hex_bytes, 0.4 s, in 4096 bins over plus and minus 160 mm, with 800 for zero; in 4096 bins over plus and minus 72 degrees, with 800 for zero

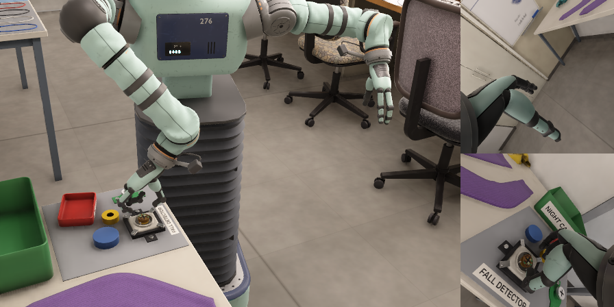R -166 678 899, 0 100 0, -89 0 -45, 28, tips 13 11 91, 13 67 91, 5 37 62. L 373 538 1143, 0 100 0, -21 0 98, 81, tips 13 10 103, 18 -89 104, 3 -89 105. Base. Camera 718, 2 51 86, 100 -4 0

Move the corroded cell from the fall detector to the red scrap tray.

80B8088D2800800800CB58068637ED81279D7E8800800800800800800800800800000800800800800800800800800800800800800
